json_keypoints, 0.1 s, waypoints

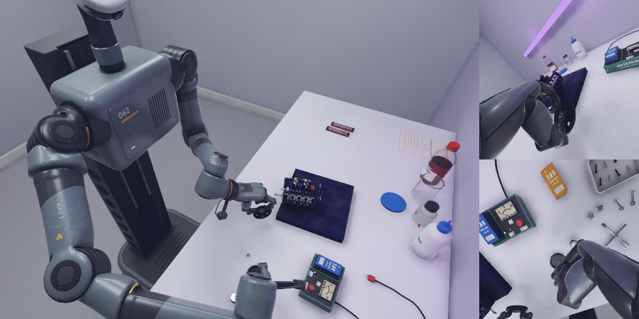R 562 -119 103, -39 82 -42, 17 -38 -91, 0, tips 24 43 81, 23 47 124, 6 44 75, -13 40 67. L 469 77 61, 26 20 -95, -67 -67 -32, 12, tips 17 -26 108, 26 -64 110, 6 -45 63, -14 -43 56. Camera 672 -424 832, -35 61 -71, 87 50 0
{"right": {"points": [608.6, -217.6, 153.0, 560.0, -115.3, 112.1, 563.3, -122.9, 93.9], "thumb": [23.8, 43.3, 80.7], "index": [23.5, 46.9, 123.6], "middle": [5.6, 44.0, 75.2], "ring": [-13.1, 39.8, 67.3]}, "left": {"points": [438.3, 52.7, 174.1, 458.6, 65.8, 55.5, 479.9, 87.4, 65.9], "thumb": [16.7, -26.0, 108.1], "index": [25.5, -64.5, 109.9], "middle": [5.6, -44.7, 63.5], "ring": [-13.6, -43.3, 55.9]}}

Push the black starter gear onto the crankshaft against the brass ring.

{"right": {"points": [607.9, -217.7, 153.4, 559.9, -115.3, 112.1, 563.2, -123.0, 94.0], "thumb": [24.5, 45.1, 81.2], "index": [23.4, 47.4, 123.5], "middle": [5.6, 43.7, 75.4], "ring": [-13.0, 39.8, 67.2]}, "left": {"points": [405.1, 71.1, 169.2, 453.1, 83.7, 59.5, 462.3, 99.8, 67.1], "thumb": [18.0, -30.6, 106.0], "index": [24.5, -58.0, 106.8], "middle": [5.6, -44.8, 63.5], "ring": [-13.4, -42.8, 56.3]}}
